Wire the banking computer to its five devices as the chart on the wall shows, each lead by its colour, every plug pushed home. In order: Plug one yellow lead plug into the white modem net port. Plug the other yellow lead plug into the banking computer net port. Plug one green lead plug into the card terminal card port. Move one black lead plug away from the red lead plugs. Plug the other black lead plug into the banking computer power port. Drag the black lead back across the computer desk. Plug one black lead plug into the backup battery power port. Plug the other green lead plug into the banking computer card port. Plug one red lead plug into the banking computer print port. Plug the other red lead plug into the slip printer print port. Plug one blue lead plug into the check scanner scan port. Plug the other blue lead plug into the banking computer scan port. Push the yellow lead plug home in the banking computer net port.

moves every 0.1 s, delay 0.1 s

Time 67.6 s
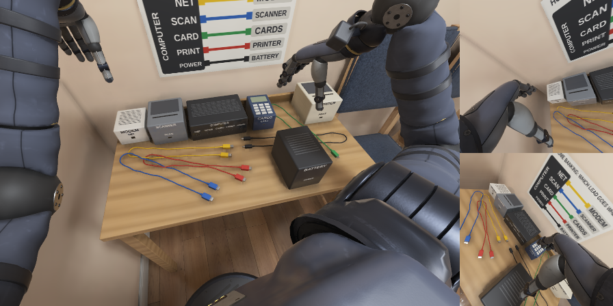C551 R542567357500600500441500581096t515488623i521606624m504606625r487607622l472604602e606578319 L431550357500600500559500419096t515512623i521394624m504394625r487393622l472396602e429559285 E464551

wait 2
Li501500500r500511501l500502501
Li502500500m501500500r500542494l502524507
Li502500500m502500500r502563467l506554496
Lr503550448l507561468
Lr502523457l505538455
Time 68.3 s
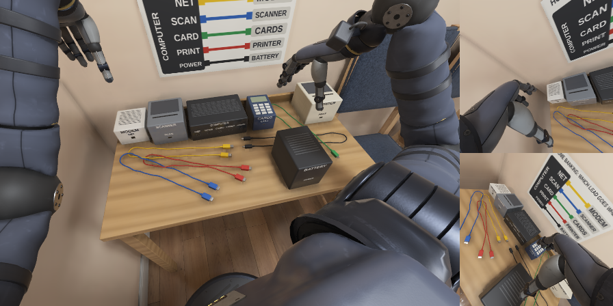C551 R542567357500600500441500581096t515488623i521606624m504606625r487607622l472604602e606578319 L431550357500600500559500419096t515512623i523395624m505394625r488438613l474424609e429559285 E464551

Ll501511465
Ll500500486
Lr500500498l501500497
Lr500500498l501500498
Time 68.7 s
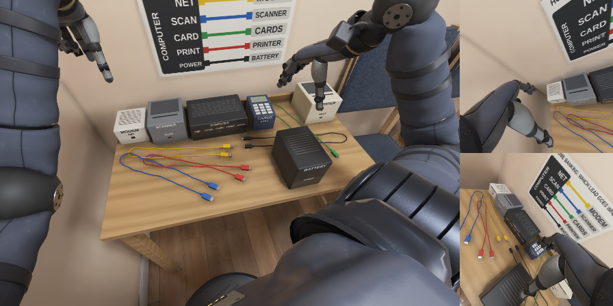C551 R542567357500600500441500581096t515488623i521606624m504606625r487607622l472604602e606578319 L431550357500600500559500419096t515512623i523394624m506394625r490461570l478462563e429559285 E464551

Ri501500500r500489501l500498501 Lr500500498
Ri502500500m501500500r500458494l502476507 Lr500500498
Ri502500500m502500500r502437467l506446496 Ll500500499
Rm502500500r503450448l507439468 Ll500499499
Rl505462455 Lr500499499
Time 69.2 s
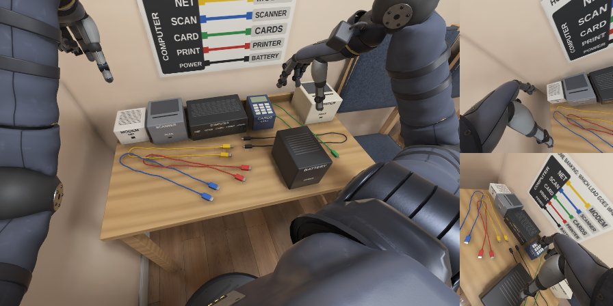C551 R542567357500600500441500581096t515488623i523605624m505606625r488562613l474576609e606578319 L431550357500600500559500419096t515512623i523394624m506394625r490461568l479462561e429559285 E464551

Rl501489465 Ll500499499
Rl500500486 Lr500499499
Rr500501495l501500495
R500498500l501501497 L500498500
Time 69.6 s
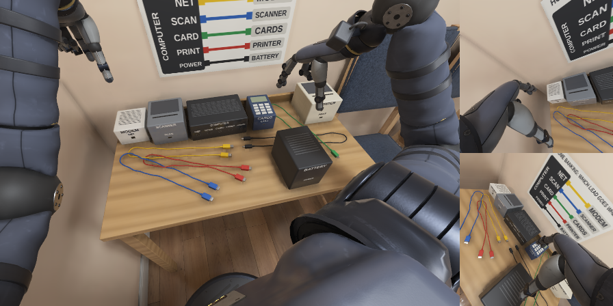C551 R542567357500600500441500581096t515488623i523606624m506606625r490540571l478538563e606578319 L431550357500600500559500419096t515512623i523394624m506394625r490460567l479461560e429559285 E464551

R500492500l500501497e500492500 L500492500e500492500
R500485500r500500499l500501499e500485500 L500485499e500485500
R500479499e500479501 L500479499e500480500
R500475499e501476502 L500476499e500477501
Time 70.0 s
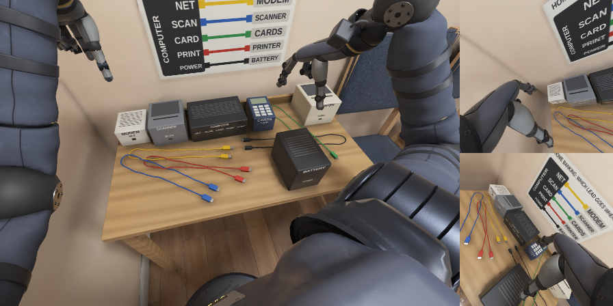C551 R542566357500600500441500581096t515488623i523606624m506606625r490541566l479539560e606577319 L431549357500600500559500419096t515512623i523394624m506394625r490460566l479461560e429558285 E464551

R500477500e500477501 L500477500e500478500
R500479500e500479500 L500479500e500479500
R500480500e500481500 L500480500e500480500
R500481500e500481500 L500480500e500481500
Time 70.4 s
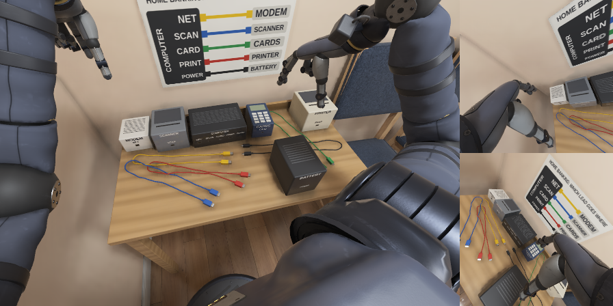C551 R542565357500600500441500581096t515488623i523606624m506606625r490541566l479539560e606577320 L431548357500600500559500419096t515512623i523394624m506394625r490460566l479461560e429558285 E464551

R499482499e500482500 L499481500e500481500
R499482499e500482500 L500482500e500482500
R500482500e500482500 L500482499e500483500
R500483500e500483499 L500483499e500484500
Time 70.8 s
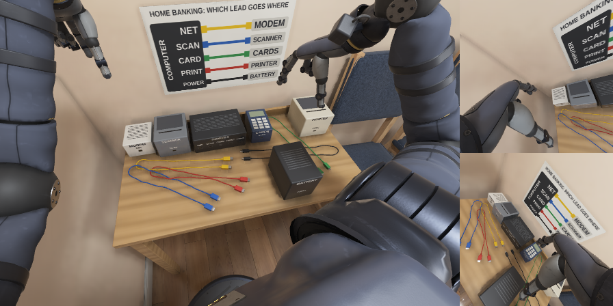C551 R542565357500600500441500581096t515488623i523606624m506606625r490541566l479539560e606576320 L431548357500600500559500419096t515512623i523394624m506394625r490460566l479461560e429558285 E464551

R500483500e499484499 L500483500e500483500
R500486500e499487497 L500487500e500486499
R500493500 L500493500
hold
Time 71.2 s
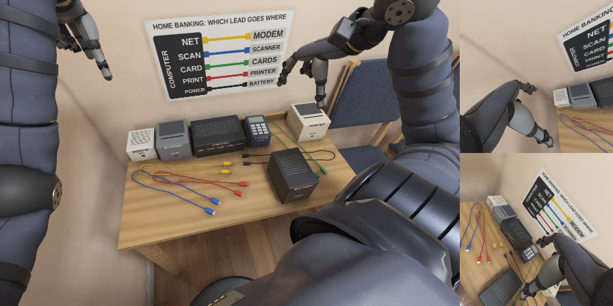C551 R542566357500600500441500581096t515488623i523606624m506606625r490541566l479539560e606578319 L431549357500600500559500419096t515512623i523394624m506394625r490460566l479461560e429559285 E464551

hold
R500499500
hold
hold
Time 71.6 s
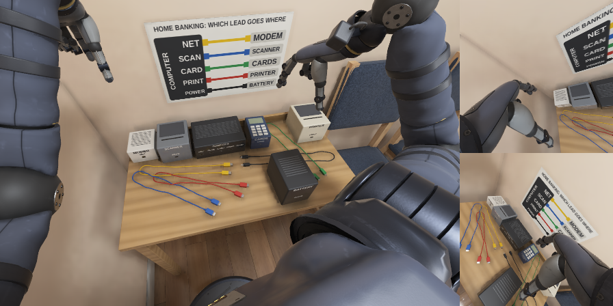C551 R542567357500600500441500581096t515488623i523606624m506606625r490541566l479539560e606578319 L431550357500600500559500419096t515512623i523394624m506394625r490460566l479461560e429559285 E464551

B500500498
B500500493
B500500486
B500500479
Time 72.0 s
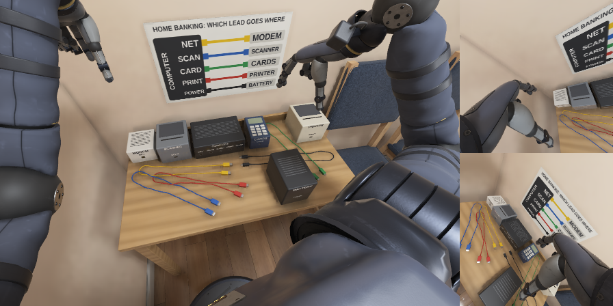C551 R542567357500600500441500581096t515488623i523606624m506606625r490541566l479539560e606578319 L431550357500600500559500419096t515512623i523394624m506394625r490460566l479461560e429559285 E464551

B500500473
B500500467
R501499499 L501500500 B500500461
B500500455
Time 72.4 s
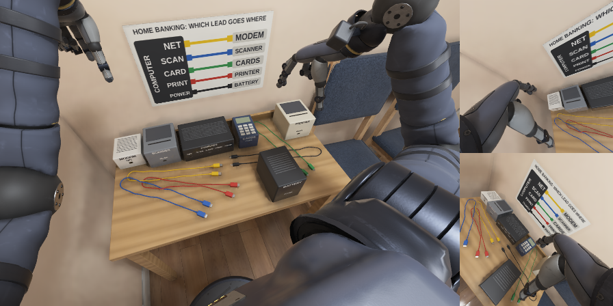C551 R542567357500600500441500581096t515488623i523606624m506606625r490541566l479539560e607578318 L431550357500600500559500419096t515512623i523394624m506394625r490460566l479461560e430559286 E464551

R501500500 B500500450
B500500445
B500500440
B500500435
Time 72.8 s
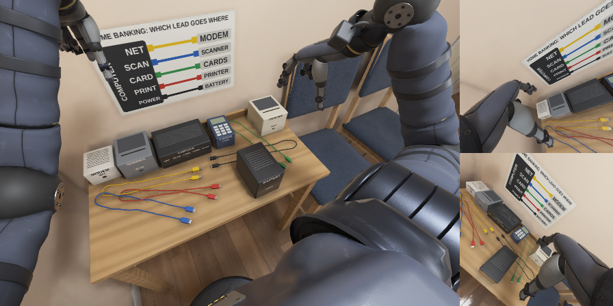C551 R543567357500600500441500581096t515488623i523606624m506606625r490541566l479539560e606578319 L432550357500600500559500419096t515512623i523394624m506394625r490460566l479461560e429559285 E464551

L501499500 B500500432
R501500499 B500500428
B500500425
B500500422
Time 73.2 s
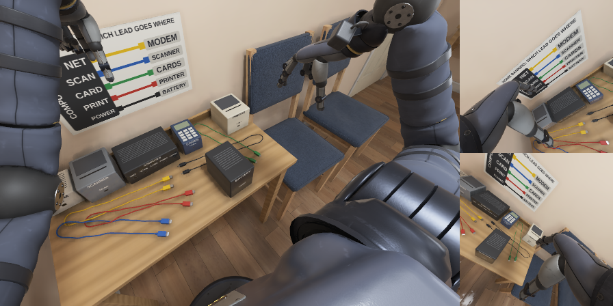C551 R543567357500600500441500581096t515488623i523606624m506606625r490541566l479539560e606579319 L432550357500600500559500419096t515512623i523394624m506394625r490460566l479461560e429559285 E464551

B500500421
B500500419
B500500417
R500499499 B500500416
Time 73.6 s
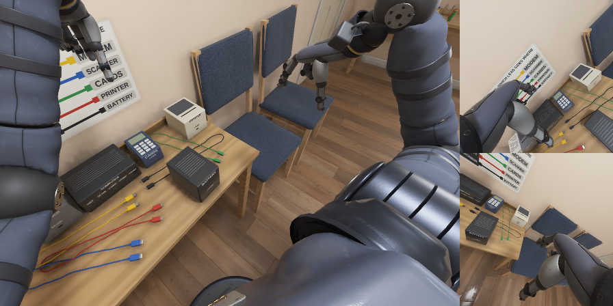C551 R543567357500600500441500581096t515488623i523606624m506606625r490541566l479539560e606579319 L432550357500600500559500419096t515512623i523394624m506394625r490460566l479461560e429559285 E464551

B500500417
B500500417
B500500418
B500500420
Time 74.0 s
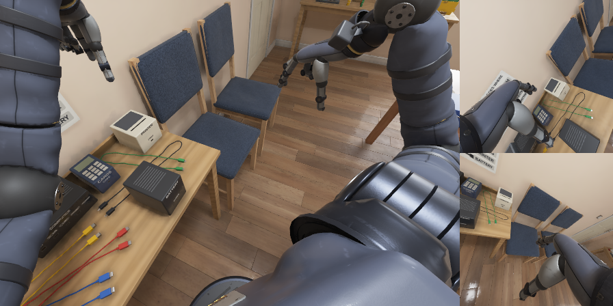C551 R543567357500600500441500581096t515488623i523606624m506606625r490541566l479539560e606579319 L432550357500600500559500419096t515512623i523394624m506394625r490460566l479461560e429559285 E464551

B500500422
B500500424
B500500426
B500500430
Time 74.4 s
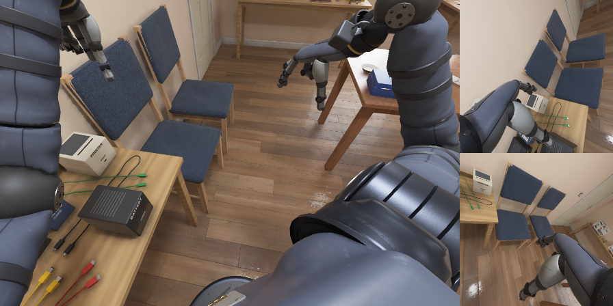C551 R543567357500600500441500581096t515488623i523606624m506606625r490541566l479539560e606579319 L432550357500600500559500419096t515512623i523394624m506394625r490460566l479461560e429559285 E464551

B500500434
B500500439
L499500499 B500500444
R499500500 B500500448
